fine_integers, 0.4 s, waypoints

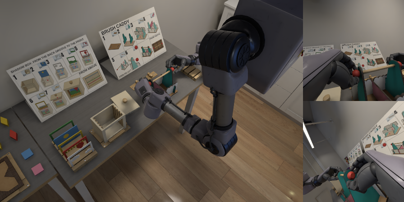R 401 -77 960, -29 95 -10, 91 30 28, 30, tips 15 24 124, 23 70 125, 5 69 125, -11 40 66, -27 38 59. L 404 109 963, 39 -62 -68, -87 0 -50, 15, tips 15 -32 124, 22 -64 125, 5 -60 125, -12 -43 56, -28 -40 51. Base. Camera -137 674 1828, 41 -46 -79, -70 -72 5
40087,-7725,96012,-8632,-15943,-11545,3039,1500,2405,12437,2252,6983,12542,500,6905,12483,-1134,4043,6559,-2712,3795,5926,40354,10907,96260,17850,-21466,12015,1507,1454,-3227,12436,2202,-6444,12521,500,-6023,12495,-1175,-4257,5571,-2772,-4000,5065,0,0,0

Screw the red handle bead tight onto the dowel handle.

40038,-7738,96113,-3680,-23218,-16301,3041,1488,2392,12437,2220,7043,12541,500,6848,12481,-1154,4040,6569,-2719,3793,5935,40345,10909,96262,17844,-21458,12020,61,1999,-5926,11337,2004,-4234,11614,500,-5594,12280,-1153,-4176,5623,-2730,-3925,5117,-4,13,0
